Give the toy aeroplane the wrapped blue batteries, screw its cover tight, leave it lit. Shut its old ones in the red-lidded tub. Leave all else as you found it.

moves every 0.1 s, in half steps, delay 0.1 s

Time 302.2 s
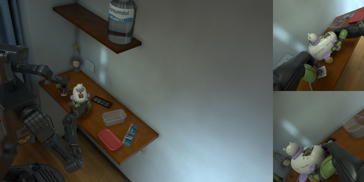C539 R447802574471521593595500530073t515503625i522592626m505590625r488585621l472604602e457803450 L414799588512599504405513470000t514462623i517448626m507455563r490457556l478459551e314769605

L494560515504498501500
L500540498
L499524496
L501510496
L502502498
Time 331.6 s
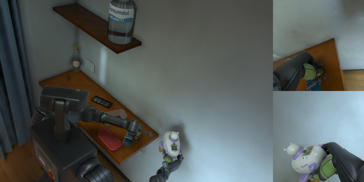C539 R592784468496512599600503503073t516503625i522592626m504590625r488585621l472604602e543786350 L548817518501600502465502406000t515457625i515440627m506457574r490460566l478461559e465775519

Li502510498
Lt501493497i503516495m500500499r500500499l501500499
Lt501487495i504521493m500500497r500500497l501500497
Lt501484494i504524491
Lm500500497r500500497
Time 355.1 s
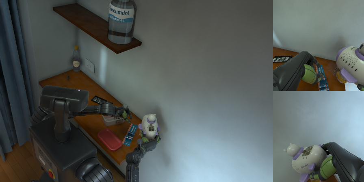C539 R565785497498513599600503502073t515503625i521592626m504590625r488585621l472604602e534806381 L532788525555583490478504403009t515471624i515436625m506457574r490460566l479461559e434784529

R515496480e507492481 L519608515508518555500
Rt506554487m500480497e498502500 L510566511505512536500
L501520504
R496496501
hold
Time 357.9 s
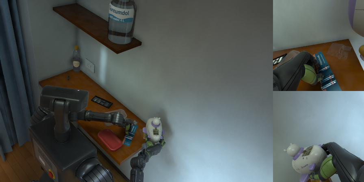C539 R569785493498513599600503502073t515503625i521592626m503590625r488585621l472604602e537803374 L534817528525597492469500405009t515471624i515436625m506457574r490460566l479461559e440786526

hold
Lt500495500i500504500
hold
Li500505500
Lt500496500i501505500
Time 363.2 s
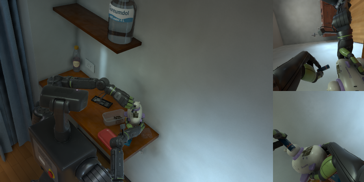C539 R539785523498512599600503502073t515503625i521592626m503590625r488585621l472604602e518811407 L533751517584551517469519593002t515465625i516441626m506455566r490458559l478459553e414746546

L501502496r500500501l501500501
R497496496 Li501505499m500501502
hold
Rt507554487m502480497
hold
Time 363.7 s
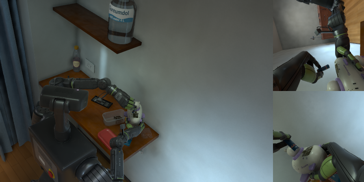C539 R539785523498512599600503502073t515503625i521592626m503590625r488585621l472604602e518811407 L533752517585550515473516595002t516466624i516441626m507457568r490458560l479459554e416749545

R501496496
hold
hold
hold
L511514494502500500500
L521532495504500501500
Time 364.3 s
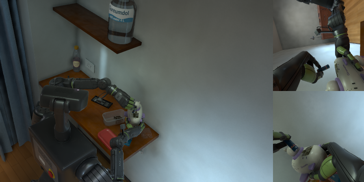C539 R539785523498512599600503502073t516503625i521592626m504590625r488585621l472604602e518811407 L533752517585550516473516595002t516466624i516441626m507457568r490458560l479459554e416749545

L518534495
L506524497
R499496496 L497512496
hold
hold
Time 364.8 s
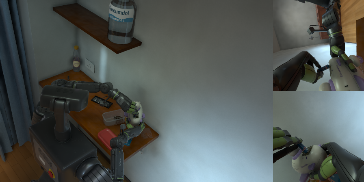C539 R539785523498512599600503502073t516503625i521592626m504590625r488585621l472604602e518811407 L536759517585550516473514595002t516466624i516441626m507457568r490458560l479459554e418753545

hold
L501500496498498498500
hold
L499502496498498498500
L500502498
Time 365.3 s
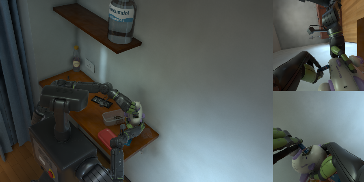C539 R539785523498512599600503502073t516503625i521592626m504590625r488585621l472604602e518811407 L536760517585550517472516595002t516466624i516441626m507457568r490458560l479459554e418753545

L500504498
L500502498
L502500500
L504498501502500498500
L499500496509500491500
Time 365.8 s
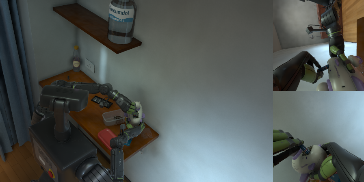C539 R539785523498512599600503502073t516503625i521592626m504590625r488585621l472604602e518811407 L537761517585549517472516595002t516466624i516441626m507457568r490458560l479459554e418754545

L495502491516500485500
L492504489520500483500
L492506489521500481500
Rt504554487 L492508489521500481500
L492508489519500481500
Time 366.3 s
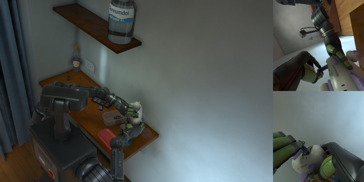C539 R539785523498512599600503502073t516503625i521592626m504590625r488585621l472604602e518811407 L535762516592533523474506596002t516466624i516441626m507457568r490458560l479459554e414757544

L495506493512500488500
L497504494
hold
hold
hold
L499500496e500492502
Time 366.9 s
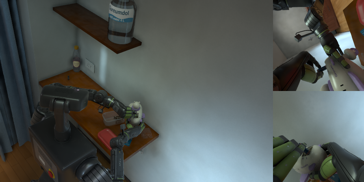C539 R539785523498512599600503502073t515503625i521592626m504590625r488585621l472604602e518811407 L534763515594525525474501597002t516466624i516441626m507457568r490458560l479459554e412759543

L499506496e500496500
L499510496
L499514496t500496499i500505498
L500508498t500499500i500502500
Lt500501500i500499500
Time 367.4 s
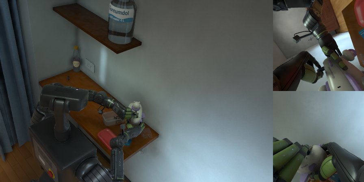C539 R539785523498512599600503502073t515503625i521592626m504590625r488585621l472604602e518811407 L534765515594525525474501597002t516466624i516441626m507457568r490458560l479459554e411759543

L499498496t500503500i500496500
Lt500504500i500495500
hold
Lt500501500m500500502r500500502l500500502
Rt507554487i498463495 Li500499499r500502503l500502503
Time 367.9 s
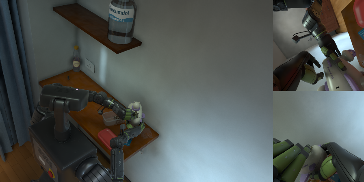C539 R539785523498512599600503502073t515503625i521592626m504590625r488585621l472604602e518811407 L534766515594525525474501597008t516470624i516436626m507456568r490458560l479459554e411760543

Li499500499m500500502r500501505
Lm500500502r500501503l500501503
Lt499500500m500500502
Lm500500502r500500502
Lm500500502l500500501
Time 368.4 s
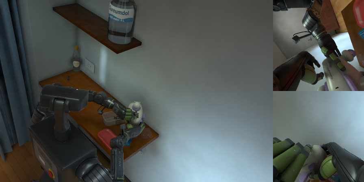C539 R539785523498512599600503502073t517503625i520592626m504590625r488585621l472604602e518811407 L534766515594525525474501597009t515470624i515436625m507457571r490460565l478461559e411760543

Lm500500502
Lm499500502
L497494496
L478480491
Rt504554487 L457466484
L445458482
L449458483
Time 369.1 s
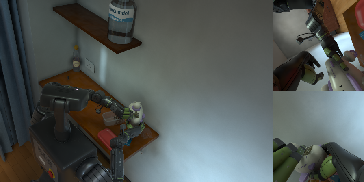C539 R539785523498512599600503502073t516503625i520592626m504590625r488585621l472604602e518811407 L530763514594525525474501597009t515470624i515436625m506457574r490460566l478461559e407757543

L470474486
hold
hold
hold
R527496468 L508522499486488516500t500506500i500494500
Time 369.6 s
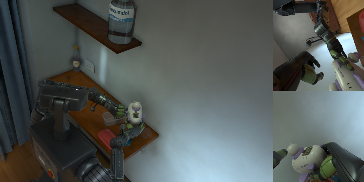C539 R539785523498512599600503502073t516503625i520592626m504590625r488585621l472604602e518811407 L523757512594525525474501597009t515470624i515436625m506457574r490460566l478461559e401754543

R555496437t503554487e544498441 L514546502473476532500t500518500i500483500e531514503
R575498420e557492423 L521556503466468540500t500523500i500478500e543530502
R581498417e556484415 L523564505462464542500
R580498415e551476409 L524566509460464542500
R578498415500500500500e549468408 L522568511458464545500
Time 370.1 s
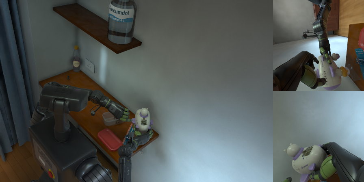C539 R554785508498512599600503502073t514503625i520592626m504590625r488585621l472604602e529809391 L526771514576555533453513587039t515490625i515415625m506457574r490460566l478461559e409758543

R578498415 L522568509458464545500
R580496415 L524566509460464544500
R580498415500500500500e535448408 L524568511460464544500
R580498415e531440410 L524570513460464544500
R580498415 L522572513460464544500
